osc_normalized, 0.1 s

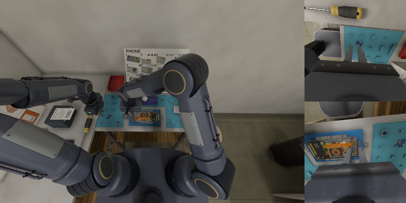R 377 119 806, 0 0 -100, 1 100 0, 20. L 360 297 856, 0 0 -100, 100 -1 0, 16. Base. Head 0 56. Camera 43 2 1443, 56 0 -83, 0 -100 0

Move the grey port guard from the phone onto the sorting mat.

[0.000, 0.000, 0.000, 0.000, 0.000, 0.000, 0.63, 0.000, 0.000, 0.000, 0.000, 0.000, 0.000, 0.71, 0.000, 0.000, 0.000, 0.000, 0.000]
